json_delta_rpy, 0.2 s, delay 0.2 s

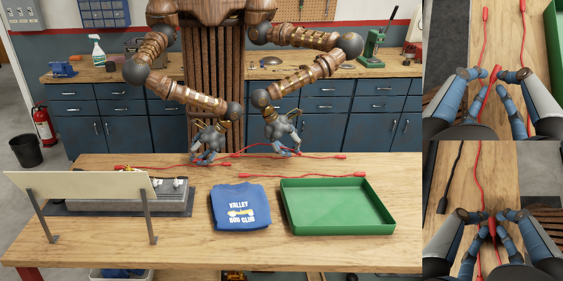R 527 -73 27, -1 -59 -81, -70 58 -42, 32, tips 0 -26 179, 25 0 179, 0 26 179, -26 0 179. L 533 349 69, 0 52 -85, 72 59 37, 32, tips 0 26 179, 30 2 181, -3 -25 177, -25 0 179. Base. Camera 1666 50 787, -86 -4 -51, -3 100 -3

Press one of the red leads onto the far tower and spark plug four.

{}
